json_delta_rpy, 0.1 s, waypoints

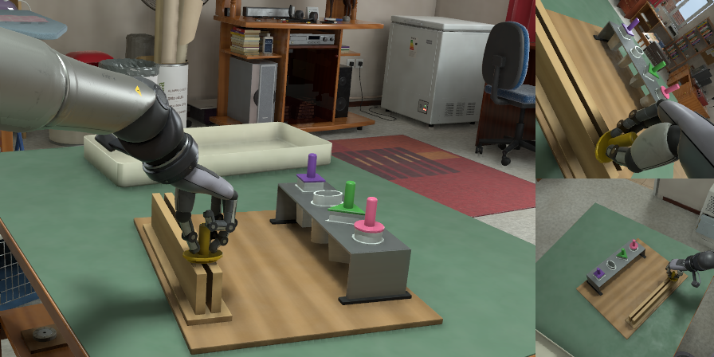R 423 -177 95, 0 -1 -100, 96 29 0, 8, tips 13 28 104, 20 48 105, 5 50 105, -9 34 55. Base. Camera 223 -959 432, 32 90 -30, 95 -32 6

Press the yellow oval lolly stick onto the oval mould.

{"arm": {"position": {"x": 1.4, "y": 0.0, "z": 46.3}, "grip": 0.00, "thumb": {"thumb_x": 0.7, "thumb_y": 6.4, "thumb_z": -1.5}, "index": {"index_x": -0.8, "index_y": -4.3, "index_z": -0.8}, "middle": {"middle_x": 0.0, "middle_y": -4.0, "middle_z": -0.9}, "ring": {"ring_x": 0.0, "ring_y": 0.0, "ring_z": -3.5}}, "base": {"forward": 0.2, "left": -0.4, "turn_left": 0.0}}
